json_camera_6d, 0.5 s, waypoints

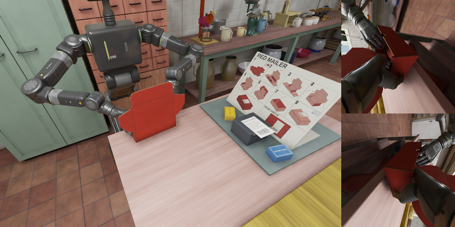R -185 89 839, 41 91 -6, 82 -33 47, 4, tips 17 35 123, 20 55 124, 4 54 124, -12 56 120, -27 55 109. L -7 12 913, 38 92 11, 88 -39 26, 5, tips 19 -37 123, 21 -57 125, 4 -57 124, -12 -62 121, -28 -57 109. Base. Camera 1430, -4 -78 -62
{"right": {"position": [-0.185, 0.089, 0.839], "rotation": [-0.406, 0.239, 0.882, 0.819, -0.334, 0.468], "gripper": 0.004, "thumb": [0.017, 0.035, 0.123], "index": [0.020, 0.055, 0.124], "middle": [0.004, 0.054, 0.124], "ring": [-0.012, 0.056, 0.120], "little": [-0.027, 0.055, 0.109]}, "left": {"position": [-0.007, 0.012, 0.913], "rotation": [-0.282, -0.003, 0.959, 0.883, -0.393, 0.258], "gripper": 0.005, "thumb": [0.019, -0.037, 0.123], "index": [0.021, -0.057, 0.125], "middle": [0.004, -0.057, 0.124], "ring": [-0.012, -0.062, 0.121], "little": [-0.028, -0.057, 0.109]}, "base": [0.000, 0.000, 0.000]}

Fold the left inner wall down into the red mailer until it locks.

{"right": {"position": [-0.186, 0.099, 0.847], "rotation": [-0.406, 0.257, 0.877, 0.812, -0.339, 0.475], "gripper": 0.000, "thumb": [0.017, 0.052, 0.117], "index": [0.020, 0.048, 0.121], "middle": [0.005, 0.051, 0.122], "ring": [-0.012, 0.056, 0.120], "little": [-0.027, 0.055, 0.109]}, "left": {"position": [-0.006, 0.024, 0.924], "rotation": [-0.198, 0.174, 0.965, 0.907, -0.340, 0.248], "gripper": 0.000, "thumb": [0.020, -0.053, 0.118], "index": [0.020, -0.047, 0.122], "middle": [0.005, -0.052, 0.123], "ring": [-0.012, -0.058, 0.121], "little": [-0.028, -0.056, 0.109]}, "base": [0.000, 0.000, 0.000]}
